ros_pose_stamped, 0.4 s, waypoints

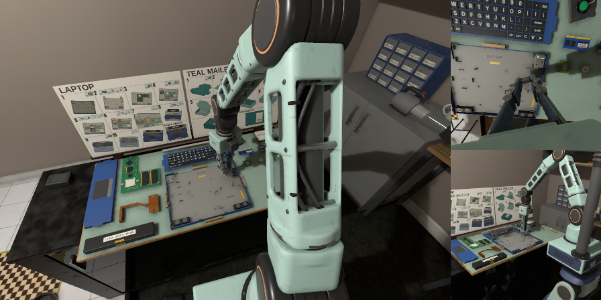R 478 3 82, 0 -1 -100, 41 -91 1, 23. Base. Camera -2 117 685, 68 -16 -72, -23 -97 0
pose: {position: {x: 0.4777, y: 0.0028, z: 0.0817}, orientation: {x: 0.978, y: 0.209, z: 0.000, w: 0.004}}
gripper: {position: 0.0227}
base: {forward: 0.0000, left: 0.0000, turn_left: 0.000}

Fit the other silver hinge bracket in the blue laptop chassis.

pose: {position: {x: 0.5079, y: 0.1479, z: 0.0808}, orientation: {x: 0.997, y: 0.073, z: -0.001, w: 0.002}}
gripper: {position: 0.0131}
